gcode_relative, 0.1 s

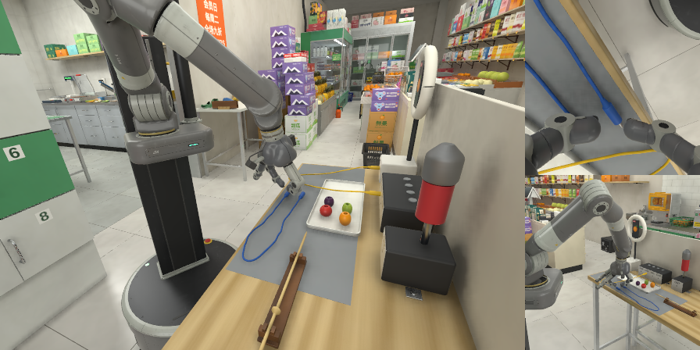R 456 277 828, -5 25 -97, -100 -4 4, 22, tips 0 -24 158, 30 123 159, 0 21 160, -30 125 157. Camera 1009 -114 1159, -80 45 -39, 51 86 -6

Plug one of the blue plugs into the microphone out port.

G91 G1 X0.2 Y-0.1 Z-8.4
